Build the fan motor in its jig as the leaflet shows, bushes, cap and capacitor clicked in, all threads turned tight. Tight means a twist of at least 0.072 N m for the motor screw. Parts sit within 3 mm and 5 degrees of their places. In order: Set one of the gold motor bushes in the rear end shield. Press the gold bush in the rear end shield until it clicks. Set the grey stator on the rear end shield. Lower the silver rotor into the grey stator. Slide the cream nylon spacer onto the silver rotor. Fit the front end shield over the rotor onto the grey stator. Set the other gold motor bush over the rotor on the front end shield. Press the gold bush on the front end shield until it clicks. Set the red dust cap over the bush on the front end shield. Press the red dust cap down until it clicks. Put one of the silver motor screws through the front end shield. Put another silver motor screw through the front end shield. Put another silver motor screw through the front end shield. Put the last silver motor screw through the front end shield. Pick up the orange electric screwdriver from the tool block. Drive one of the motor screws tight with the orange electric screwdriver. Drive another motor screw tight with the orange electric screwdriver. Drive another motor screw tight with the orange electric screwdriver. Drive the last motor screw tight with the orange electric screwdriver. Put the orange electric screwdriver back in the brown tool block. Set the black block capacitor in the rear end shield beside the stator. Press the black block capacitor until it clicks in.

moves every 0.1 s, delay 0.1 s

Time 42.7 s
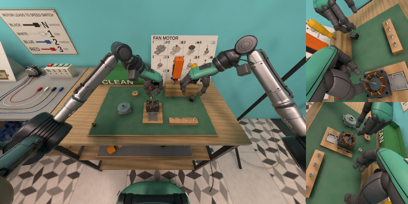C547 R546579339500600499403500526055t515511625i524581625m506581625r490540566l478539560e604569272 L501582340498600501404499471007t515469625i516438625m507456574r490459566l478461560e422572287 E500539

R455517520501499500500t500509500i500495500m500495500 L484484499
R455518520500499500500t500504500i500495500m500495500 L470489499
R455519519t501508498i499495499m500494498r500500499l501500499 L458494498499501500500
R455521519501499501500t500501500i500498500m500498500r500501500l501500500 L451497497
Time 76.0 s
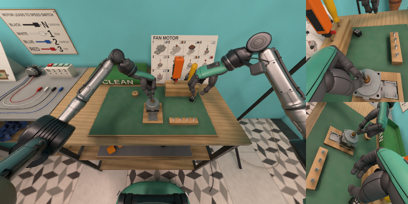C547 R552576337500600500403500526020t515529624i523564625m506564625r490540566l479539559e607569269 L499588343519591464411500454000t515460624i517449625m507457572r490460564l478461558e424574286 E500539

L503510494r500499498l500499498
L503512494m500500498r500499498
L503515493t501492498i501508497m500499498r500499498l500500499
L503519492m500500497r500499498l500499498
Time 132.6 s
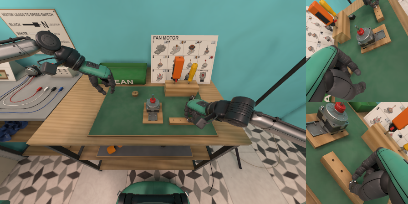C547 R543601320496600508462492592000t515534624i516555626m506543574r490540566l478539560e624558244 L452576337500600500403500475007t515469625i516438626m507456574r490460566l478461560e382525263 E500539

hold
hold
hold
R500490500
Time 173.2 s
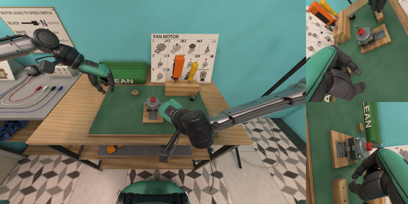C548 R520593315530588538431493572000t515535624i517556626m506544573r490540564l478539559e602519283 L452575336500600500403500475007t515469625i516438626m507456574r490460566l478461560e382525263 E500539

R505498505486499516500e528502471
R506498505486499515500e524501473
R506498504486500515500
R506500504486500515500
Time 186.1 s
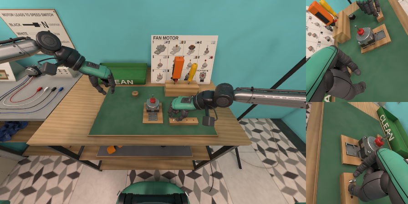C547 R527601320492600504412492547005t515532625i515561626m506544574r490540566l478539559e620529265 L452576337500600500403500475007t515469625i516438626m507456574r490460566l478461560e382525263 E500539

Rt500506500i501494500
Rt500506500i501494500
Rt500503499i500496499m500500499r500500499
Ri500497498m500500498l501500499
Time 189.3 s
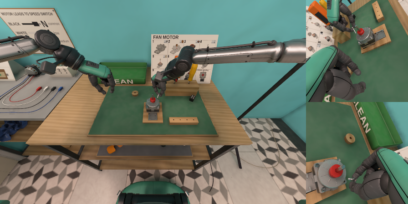C547 R509588347507600495432509573000t515536624i516557625m506544571r490541563l479540557e594516289 L452576336500600500403500475007t515469625i516438626m507456574r490460566l478461560e382525263 E500539

R497505501490500487500
R498503501493500492500
R499501500
hold
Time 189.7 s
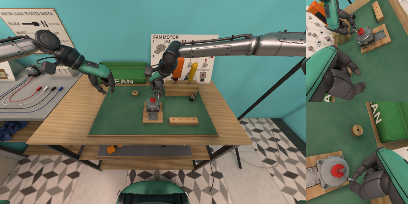C547 R509590347521596483435527571000t515536624i516557625m506544571r490541563l479540557e584516294 L452576336500600500403500475007t515469625i516438626m507456574r490460566l478461560e382525263 E500539

hold
hold
R500501500
R499502500501500501500
R499502499
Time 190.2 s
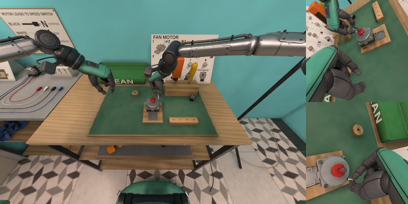C547 R509590347522596483435527571000t515536624i516557625m506544571r490541563l479540557e584516294 L452576336500600500403500475007t515469625i516438626m507456574r490460566l478461560e382525263 E500539

R500501499
R500502499
Re498497500
R500502500
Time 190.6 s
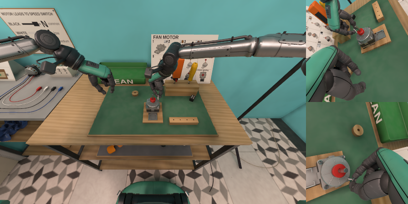C547 R508591347521596484435526571000t515536624i516557625m506544571r490541563l479540557e584516294 L452576336500600500403500475007t515469625i516438626m507456574r490460566l478461560e382525263 E500539

R500501500
R500503499
R500502500
R500501500
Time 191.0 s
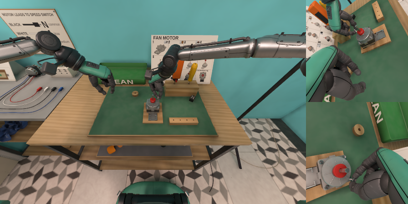C547 R508592347521596484435526571000t515536624i516557625m506544571r490541563l479540557e583516294 L452576337500600500403500475007t515469625i516438626m507456574r490460566l478461560e382525263 E500539

hold
hold
hold
R500500499501500500500
hold
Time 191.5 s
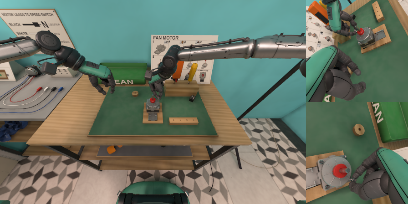C547 R508592347521596484435526571000t515536624i516557625m506544571r490541563l479540557e583516294 L452576337500600500403500475007t515469625i516438626m507456574r490460566l478461560e382525263 E500539

R500501500
R500502500
hold
hold
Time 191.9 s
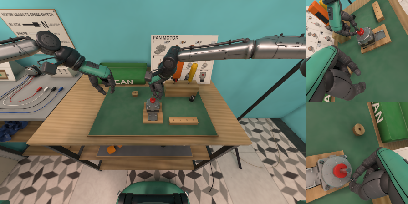C547 R508593347521597485435525571000t515536624i516557625m506544571r490541563l479540557e583516294 L452576337500600500403500475007t515469625i516438626m507456574r490460566l478461560e382525263 E500539

R500500500
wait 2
R499502500501500499500t500504499i500496499m500500499
R499504500m500500498r500500499l500500499
R499506500m500500498r500500498
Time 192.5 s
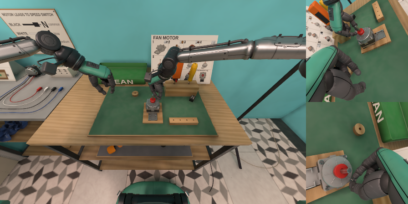C547 R508594347522597485435525571000t515537624i516556625m506544571r490541563l479540557e583516294 L452576337500600500403500475007t515469625i516438626m507456574r490460566l478461560e382525263 E500539

R500506500t500504499m500500498l500500498
R500506500i501496499
R501504499
R501503499
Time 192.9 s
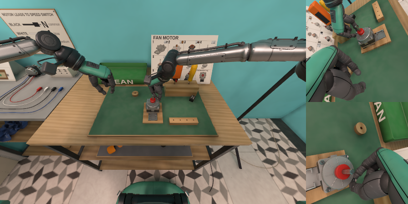C547 R508596347522597486435525571000t515536624i516555625m507544569r491541561l479540555e583517295 L452576337500600500403500475007t515469625i516438626m507456574r490460566l478461560e382525263 E500539

Rt501504499i500499499
Rt500501500i500499500
Rt500499500i500501500
Rt500499500
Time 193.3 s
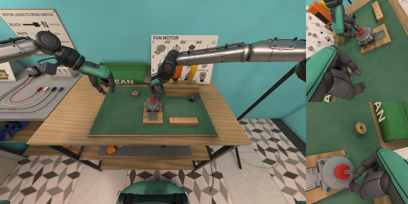C547 R508596347522597486435525572000t515535625i516554625m507544569r491541561l479540555e583517295 L452576337500600500403500475007t515469625i516438626m507456574r490460566l478461560e382525263 E500539

Rt500499499i499503500
Rt500498500i499504501
Rt500497500i499506501
Ri499507501
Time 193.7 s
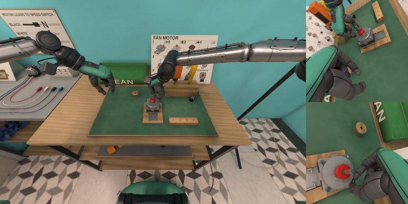C547 R508596347522597486435525572001t514533624i516555624m507544569r491541561l479540555e583517295 L452576337500600500403500475007t515469625i516438626m507456574r490460566l478461560e382525263 E500539

Rt500499500i499508501
Ri499508502
Ri499507502
Ri499508502
hold
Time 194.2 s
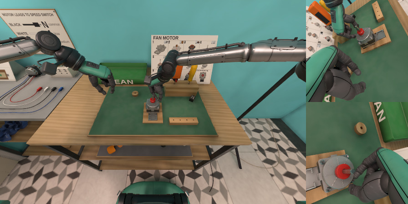C547 R508596347522597486435525572004t514531624i516558624m507544569r491541561l479540555e583517295 L452576337500600500403500475007t515469625i516438626m507456574r490460566l478461560e382525264 E500539

Ri499508502
Ri499508502
Ri498509502
R500497500
R500488500
R500481500i499505501m500500501r500500501l500500501
R500478500i500497500m500500502r500500502l500500502
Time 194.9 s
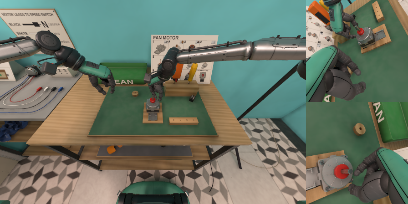C547 R508593347522597486435525571009t514531624i515566626m507544569r491541561l479540555e583517294 L452576337500600500403500475007t515469625i516438626m507456574r490460566l478461560e382525263 E500539

R500483499i501496499
Rm500500502r500500502l500500502
Rm500500502r500500502l500500502
Rm500500502
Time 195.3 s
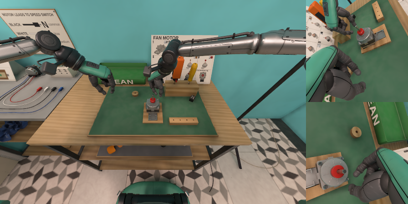C547 R508588347522597486435525571007t514531624i516563625m507544571r491541563l479540557e584515294 L452576337500600500403500475007t515469625i516438626m507456574r490460566l478461560e382525263 E500539

Rm500500502r499500502
hold
Rt500495501i500506502m499500505r500500501
Rt500482502i499520503m498504522l500499501
Rt500468501i502532501m498526544
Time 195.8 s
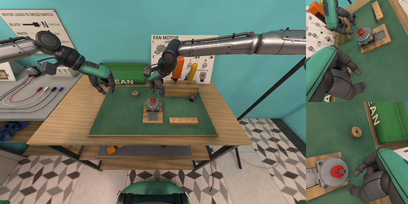C547 R508588347522597486435525571011t514528625i516567627m506543577r490540566l478540559e584515294 L452576337500600500403500475007t515469625i516438626m507456574r490460566l478461560e382525263 E500539

Rt501464498i506533498m500551545
Rt501474496i505523496m501552526
Ri506511497m501537507
Rm501518500
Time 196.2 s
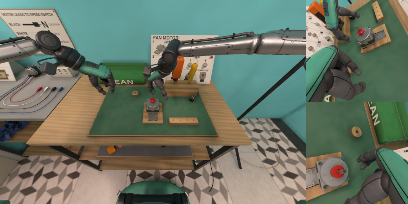C547 R508588347522597486435525571094t515491624i521604625m506595626r490540566l478539560e584515294 L452576337500600500403500475007t515469625i516438626m507456574r490460566l478461560e382525263 E500539

hold
hold
R505488505501495502500t500511501i500491501m500494499e505497498
R510476510501489504500t500517502i500485502m500488500e511498495
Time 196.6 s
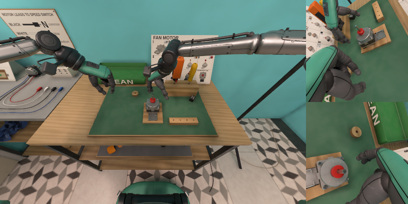C547 R508588347522597486434525571096t515488623i524605624m506606626r490540566l478539560e584515293 L452576337500600500403500475007t515469625i516438626m507456574r490460566l478461560e382525263 E500539

R515466515501485505500t500516501i500486501m500488500
R516465516501483506500t500511500i500488500m500488500
R518464518501482506500t500505500i500497500m500489500
R518464519501482506500t500503500i500496500m500495500
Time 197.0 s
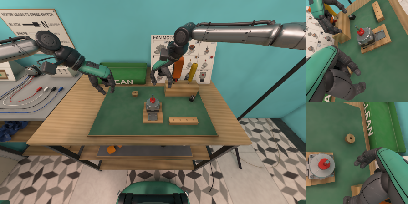C547 R513575353517598492419519556066t515507624i524587626m506590625r490540566l478539560e589515291 L452576337500600500403500475007t515469625i516438626m507456574r490460566l478461560e382525263 E500539

R519464519501482506500i500500499m501500500
R520466520501482506500t500510500i499495500m500498500r500500499l501500499e497501502
R521468522501482506500t500501500i500499500r499500500l501500500
R522468524501482506500
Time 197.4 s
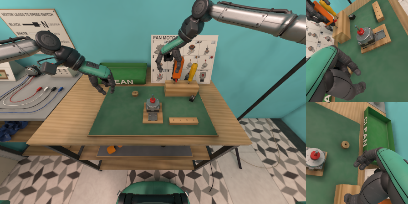C547 R521561361510599496407511534057t515513624i523584625m506586625r490540566l479539559e590517291 L452576337500600500403500475007t515469625i516438626m507456574r490460566l478461560e382525263 E500539

R523473525501482505500
R524477526502483505500
R522484524501485505500r501500500
R518491519501489504500
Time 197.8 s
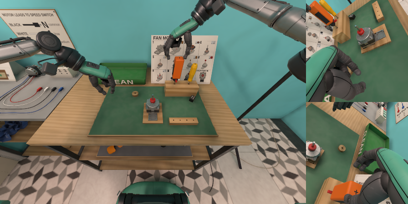C547 R530550371502600499401502511059t515510624i524584625m506585625r490540566l479539559e582518295 L452576337500600500403500475007t515469625i516438626m507456574r490460566l478461560e382525263 E500539

R510497510501494501500
hold
hold
R501499500500500500500
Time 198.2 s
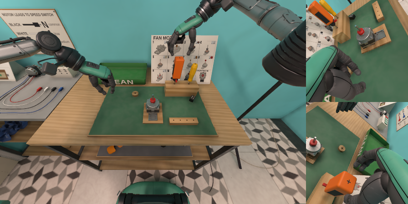C547 R534549375500600500400500503060t515510624i524584625m506585625r490540566l479539560e571518298 L452576337500600500403500475007t515469625i516438626m507456574r490460566l478461560e382525263 E500539

hold
hold
hold
R500507499
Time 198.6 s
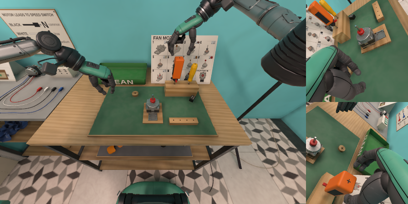C547 R534549375500600500400500502060t515510624i524584625m506585625r491540566l479539560e570518299 L452576337500600500403500475007t515469625i516438626m507456574r490460566l478461560e382525263 E500539

R500514498
R500519498500499500500
R499519499
R499519499
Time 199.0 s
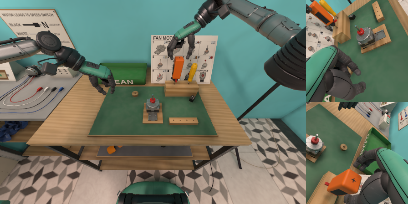C547 R534555375500600500400500502060t515510624i524584625m506585625r491540566l479539560e574521298 L452576337500600500403500475007t515469625i516438626m507456574r490460566l478461560e382525263 E500539

R500519499
R500517499
R500515500
R500510500
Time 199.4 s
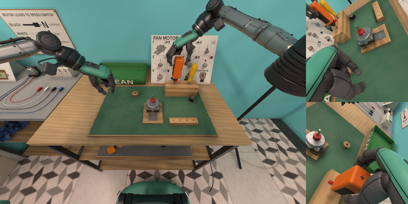C547 R534562374500600500400500502060t515510624i524584625m506585625r491540566l479539560e577525298 L452576337500600500403500475007t515469625i516438626m507456574r490460566l478461560e382525263 E500539

hold
hold
Rt500503500i500497500m500497500
Rt500505500i500495500m500495500
Ri500495500m500495500
